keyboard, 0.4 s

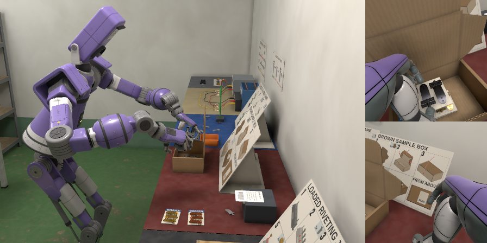R -12 579 1323, 16 90 41, 99 -17 0, 43, tips 15 7 120, 15 87 121, 6 44 74, -10 40 66. L 23 660 1614, -8 93 -35, -99 -5 10, 33, tips 16 -13 111, 16 -78 109, 6 -45 63, -10 -43 56. Base. Camera 1586, 0 33 94, 100 0 0

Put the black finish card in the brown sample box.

R> x1 L> d2 f1 s20 x15
